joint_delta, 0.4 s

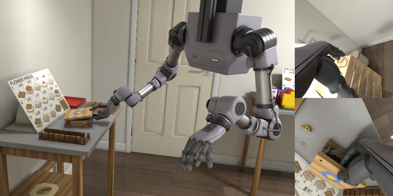R joints -32 38 99 -13 -31 -114, 375 -557 69, 90 -42 -9, -9 4 -100, 11, tips 15 34 124, 22 60 125, 5 59 123, -12 43 56, -28 40 51. L joints -14 11 133 0 -69 0, 419 324 179, 23 18 -96, -97 9 -22, 96, tips 15 12 123, 26 -105 124, 5 -106 125, -16 -106 122, -40 -102 103. Torso joints 545. Base. Camera 1008 841 606, -57 -77 -28, -81 58 6

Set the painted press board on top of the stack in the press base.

R502499499499501500514t500494500i500504500m500513502r500498509l501498507 L501501500500500500500 B500500500
